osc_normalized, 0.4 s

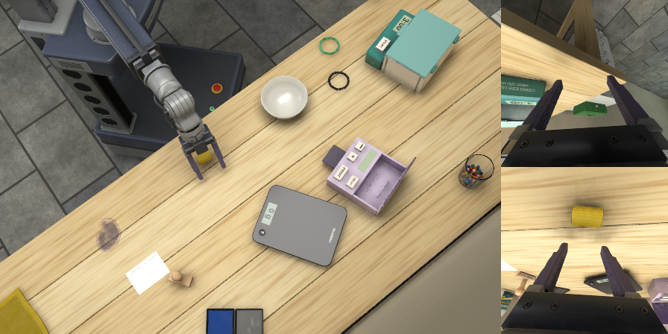R 419 -527 898, 27 -34 -90, 78 63 0, 59. L 803 170 917, 57 0 -82, 0 100 0, 80. Camera 746 -975 2255, -15 33 -93, 98 20 -9

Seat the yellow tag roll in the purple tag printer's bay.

[-0.078, 0.089, -0.052, 0.099, 0.081, 0.000, -0.48, 0.000, 0.000, 0.000, 0.000, 0.000, 0.000, -1.00]
